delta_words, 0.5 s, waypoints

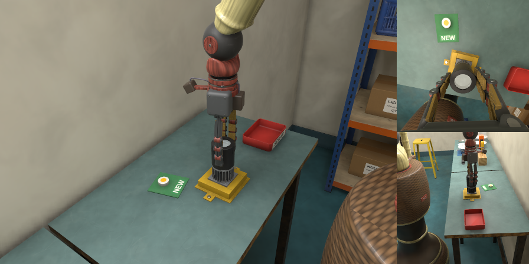R 44 455 627, 0 100 0, 33 0 94, 63. Camera 567, -2 54 84, 100 4 0

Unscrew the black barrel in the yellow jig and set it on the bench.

R left 1 tipaway 0 close 14
